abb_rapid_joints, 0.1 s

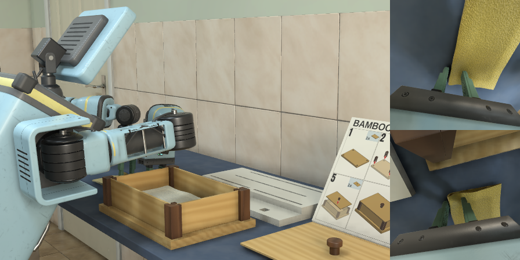R joints 127 -3 -95 71 -80 88 -16, 507 78 17, -10 -2 -100, -100 1 10, 30. L joints 131 52 -100 103 98 -87 -40, 511 277 17, -8 -1 -100, -100 0 8, 30. Torso joints 294. Base. Camera -398 -1456 503, 56 81 -17, 82 -57 -2
T_ROB_R: MoveAbsJ [127.2,-3.1,-95.2,70.8,-80.3,88.5,-16.3], vmax, fine, tool0;
T_ROB_R: g_MoveTo 29.9;
T_ROB_L: MoveAbsJ [131.5,51.7,-100.5,102.7,97.5,-87.1,-40.2], vmax, fine, tool0;
T_ROB_L: g_MoveTo 30.4;
Set_torso [294.3];
Set_base [0.0,0.0,0.0];

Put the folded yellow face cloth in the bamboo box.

T_ROB_R: MoveAbsJ [127.1,-3.1,-95.3,71.1,-80.4,88.4,-16.2], vmax, fine, tool0;
T_ROB_R: g_MoveTo 26.0;
T_ROB_L: MoveAbsJ [131.4,51.9,-100.5,103.0,97.4,-87.0,-40.1], vmax, fine, tool0;
T_ROB_L: g_MoveTo 25.8;
Set_base [0.0,0.2,0.0];
